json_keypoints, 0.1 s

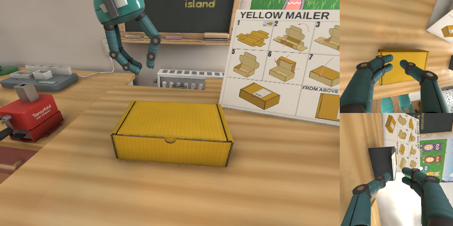R 307 -458 86, 100 1 -4, 4 -1 100, 23, tips 0 -21 146, 12 20 146, -12 20 146. L 564 61 165, 11 -28 -95, -10 -96 27, 14, tips 0 16 145, 12 -15 147, -12 -15 147. Base. Head 0 32. Camera 196 0 266, 85 0 -53, 0 -100 0
{"right": {"points": [186.8, -459.1, 91.7, 305.7, -457.5, 64.7, 307.7, -457.9, 108.0], "thumb": [0.0, -20.8, 145.6], "index": [11.5, 19.9, 146.5], "middle": [-11.5, 19.5, 146.4]}, "left": {"points": [550.3, 94.5, 279.5, 562.1, 44.4, 169.8, 565.4, 76.8, 160.5], "thumb": [0.0, 16.2, 145.3], "index": [11.5, -14.6, 146.7], "middle": [-11.5, -15.1, 146.8]}, "base": [0.0, 0.0, 0.000], "head": [0.001, 0.559]}

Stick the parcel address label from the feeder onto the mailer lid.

{"right": {"points": [189.8, -458.6, 89.9, 308.7, -457.2, 62.9, 310.6, -457.3, 106.9], "thumb": [0.0, -21.1, 145.7], "index": [11.5, 20.4, 146.4], "middle": [-11.5, 19.8, 146.4]}, "left": {"points": [550.3, 94.4, 279.2, 562.1, 44.2, 169.6, 565.4, 76.9, 160.3], "thumb": [0.0, 16.3, 145.6], "index": [11.5, -15.0, 146.8], "middle": [-11.5, -15.1, 147.1]}}
